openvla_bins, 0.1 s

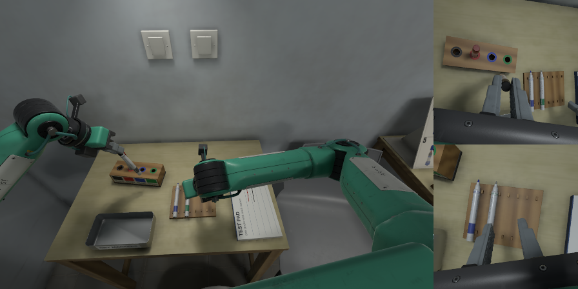R -57 144 621, -21 33 92, 93 -21 29, 33. L -303 17 581, 25 32 91, 97 -4 -25, 12. Base. Head -12 46. Camera 1416, 0 -69 -72

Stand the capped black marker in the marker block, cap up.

119 129 132 125 139 135 77 112 122 133 126 118 131 0 128 128 128 128 128
